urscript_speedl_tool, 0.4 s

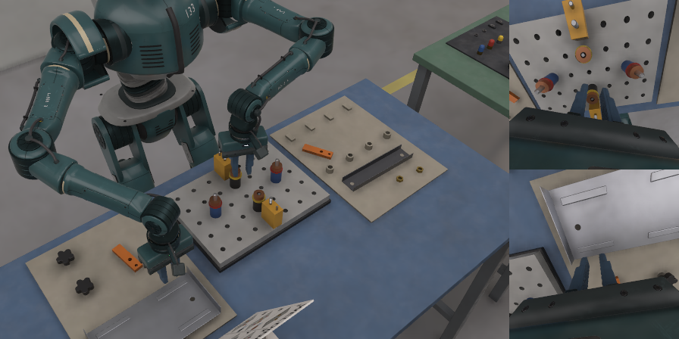R -162 1053 682, 0 100 0, -78 0 -63, 20. L -5 990 950, -2 100 0, -96 -2 -27, 24. Base. Camera 1971, 2 72 69, 100 -3 0

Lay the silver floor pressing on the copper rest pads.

speedl(in_tool([0.000, 0.000, 0.000, 0.00, 0.00, 0.00]), a=5) # right
rq_move(208) # right
speedl(in_tool([0.193, -0.021, -0.036, 0.02, 0.00, -0.71]), a=5) # left
rq_move(209) # left
set_base([0.000, 0.000, 0.000])
